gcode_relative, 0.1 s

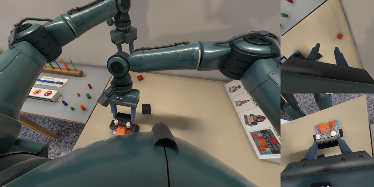R 287 110 120, -29 -1 -96, 5 100 -3, 63. L 581 166 210, -1 -2 -100, 72 -69 1, 49. Base. Head 10 50. Camera 105 13 494, 64 11 -76, 17 -99 0

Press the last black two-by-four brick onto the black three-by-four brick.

T1 G91 G1 X0.0 Y-0.8 Z-0.5 A2.1 B-0.2 C0.0 S52.8
